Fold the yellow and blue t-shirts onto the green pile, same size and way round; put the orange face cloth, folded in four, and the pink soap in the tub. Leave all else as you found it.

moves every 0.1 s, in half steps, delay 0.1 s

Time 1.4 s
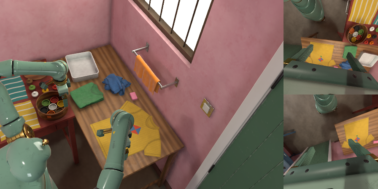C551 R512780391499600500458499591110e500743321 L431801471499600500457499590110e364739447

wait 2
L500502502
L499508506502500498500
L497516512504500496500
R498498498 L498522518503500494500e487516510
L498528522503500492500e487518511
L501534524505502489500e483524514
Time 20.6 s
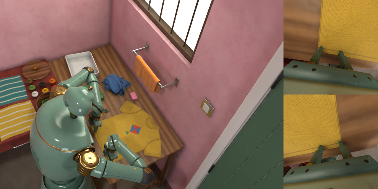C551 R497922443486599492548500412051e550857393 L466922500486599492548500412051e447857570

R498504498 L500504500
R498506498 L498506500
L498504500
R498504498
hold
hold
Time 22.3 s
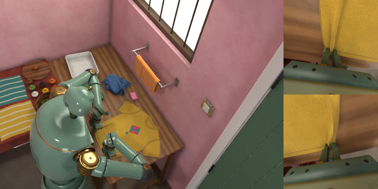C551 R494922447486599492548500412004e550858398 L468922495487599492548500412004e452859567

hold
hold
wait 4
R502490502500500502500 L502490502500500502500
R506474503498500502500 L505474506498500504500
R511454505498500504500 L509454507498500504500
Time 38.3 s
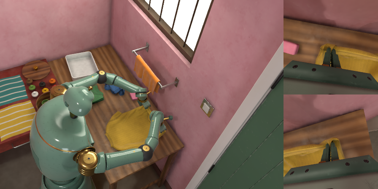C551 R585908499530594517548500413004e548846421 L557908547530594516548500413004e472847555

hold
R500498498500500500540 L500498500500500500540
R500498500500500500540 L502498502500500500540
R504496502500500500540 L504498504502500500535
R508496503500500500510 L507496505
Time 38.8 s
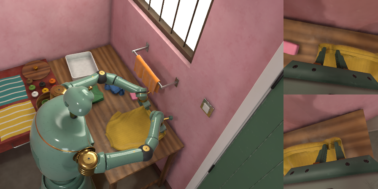C551 R585908498530594517548500412050e548846421 L558908548530594516548500413044e473847554

R510494501 L507494507
R510492501 L507492507
R508488499 L507490507
R504480498 L502482504500502498500
R499472494502500498500 L494472501502502496500
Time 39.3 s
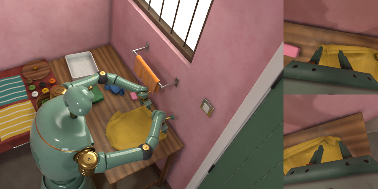C551 R588906499530594517548500412051e548844422 L560906550530594517548500412051e473846553

R487464487502500496500 L479462496502500496500
R473456479 L467456492
R458452470498500502500 L454454481498500502500
R448452466497500506500 L443452474497500506500
R437450461495500509500 L432450469497500510500
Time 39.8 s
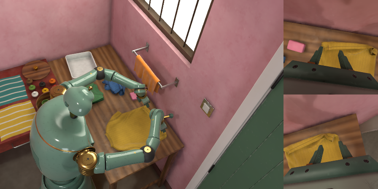C551 R582895494531594517548500413051e551837413 L553896547531594517548500412051e467839560

R433448459495500511500 L428450466495500511500
R431448457495500511500 L426450464495498511500
R431450457493500511500 L428450466495498511500
R435448461491500513500 L432448467494500515500
R438446465488500519500 L434446469490500519500
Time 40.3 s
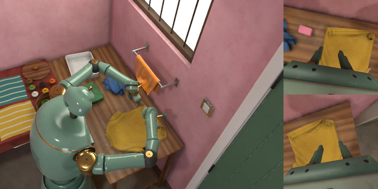C551 R564882483523596513549500413051e552828404 L534882538523596513548500412051e459829566

R442442466485500526500 L438442471487500526500
R446442470483500528500 L447442472485500530500
R457452477487500524500 L459452476487500528500
R470466485490500519500 L470466483490500519500
R485482492493500511500 L483482492495500511500
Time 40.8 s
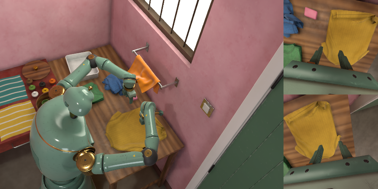C551 R551869476503600502548500412051e550819403 L521869531503600502548500412051e458820565

R494492497
L500498498
L500498498
hold
hold
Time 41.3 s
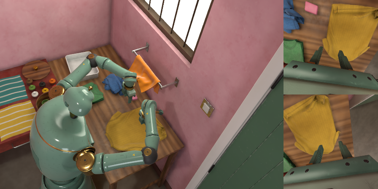C551 R550867475500600500548500412051e550818404 L520867530500600501548501412051e458820564

hold
hold
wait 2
R490512499500500500540 L496514498500498498540
R478526498500500500540 L494532497500496498540
R463542496500498500539 L491550495502496496538
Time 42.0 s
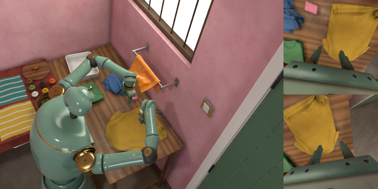C551 R549869475500600500548500412087e550820404 L520870530501600501549500413087e457822565

R455550495 L491564493503494494500
R449556496 L491570491503494494500
R449556498 L493570493503494494500
R448556500500498502500 L503566494503494492500
R448556502 L517560494505494489500
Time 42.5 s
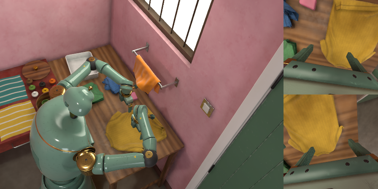C551 R537883475500600500549500413110e552829405 L518887529505600504553500415110e457833567

R448554506 L536554494508494485500
R447554512 L548548497512492481500
R447554514 L558544500514492480500
R445552516 L564542499514492480500
R449550516 L566540499514492478500
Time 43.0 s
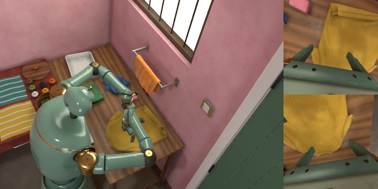C551 R523898477500600499550499413110e551839412 L530901528518597514559501419110e464841563

R453546515 L568536500514492478500
R459540513 L568532500510494485500
R463536512502500502500 L570530498507496491500
R471532511 L572526500505498493500
R475528511 L574522500503498494500
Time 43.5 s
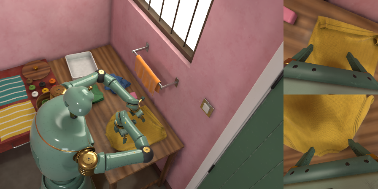C551 R512910481499600500550500413110e548847420 L548911528529593524564500423110e474848552

R477526513 L574520500503496494500
R479524512 L572520500
R483520508 L560516499502498496500
R487514506 L542508499
R492506503 L522502500502500498500
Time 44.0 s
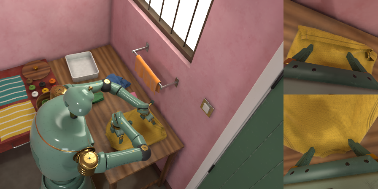C551 R507916484499600500550500413110e546852424 L565917529531591527566500425110e483853538

R496502500
hold
hold
hold
hold
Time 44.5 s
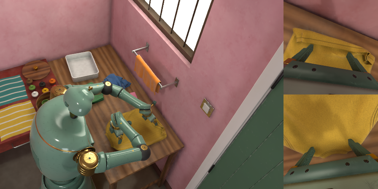C551 R507917484499600500550500413110e546852424 L567917529531591527566500425110e483853537

L500498502
hold
hold
hold
hold
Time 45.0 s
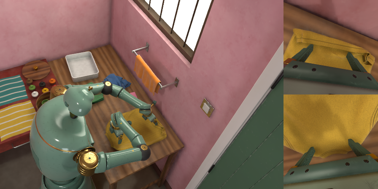C551 R507917484499600500550500413110e546852424 L567917529532591527566500424110e483853537

hold
R500500500 L500500500
R500504500 L498504498
R498508500 L498508498
R498510500 L498510498
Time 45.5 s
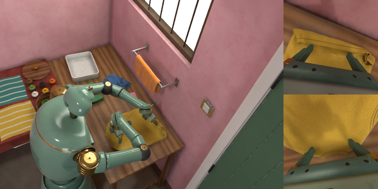C551 R507917484499600500550500413110e546853424 L567917529532591527566500425110e483853537

R500510500 L498512500
R500510500 L498512498
R500510498 L498510498
R498508498 L498506498
hold
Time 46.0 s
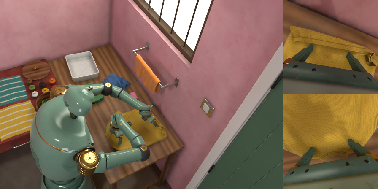C551 R507920484499600500550500413110e545854424 L567921529532591527566500425110e483855536

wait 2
L500500500
R500500500
R500502500
R498504500
R498504500
R500504498
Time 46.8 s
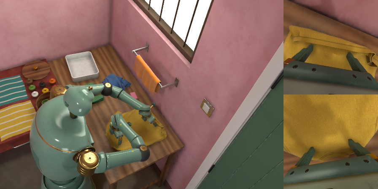C551 R506921484499600500550500413110e545855424 L567921529532591527566500425110e483855536

R500504498
R500504500
hold
R498504498
R494504497
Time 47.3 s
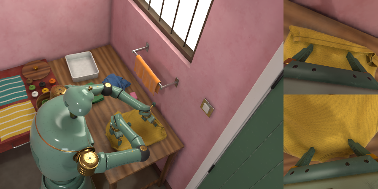C551 R507922484499600500550500413110e545855424 L567921529532591527566500425110e483855536

R489502493
R485502492
R483504490
R479504488
R476502487
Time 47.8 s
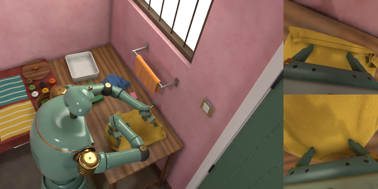C551 R504922482500600500550500413110e545856425 L567921529532591527566500425110e483855536

R474502485
R474504485
R474504485
R474504485
R474502485
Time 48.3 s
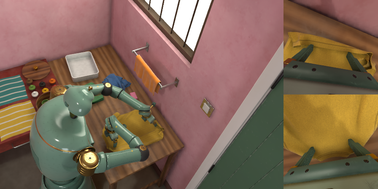C551 R498922479500600500550500413110e544857425 L567921529532591527566500424110e483855536

R474504485
R476504487
R476504487
R479504488
R483502490
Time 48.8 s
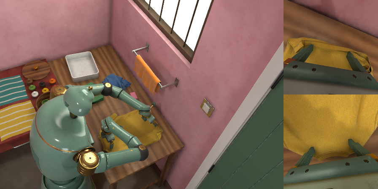C551 R492922476500600500550500413110e544858427 L567921529532591527566500424110e483855536

R487504493
hold
R496504496
hold
hold
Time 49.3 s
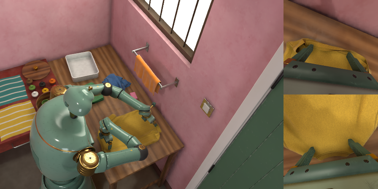C551 R490922475500600500550500413110e543858427 L567921529532591527566500424110e483855536

hold
L502498504
L505498508
L509498511
L512500515
L512500517
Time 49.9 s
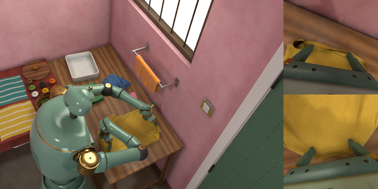C551 R490922475500600500550500413110e543858427 L569921531531591527566500425110e484855535

L512500517
L514498517
L514498519
L514498519
L514498517
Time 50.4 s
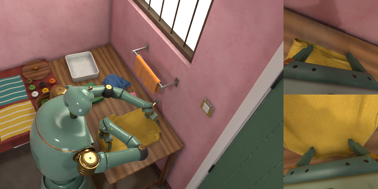C551 R490922475500600500550500413110e543858427 L572921536531591527566500425110e485855532

L511498511
L507498509
hold
hold
hold
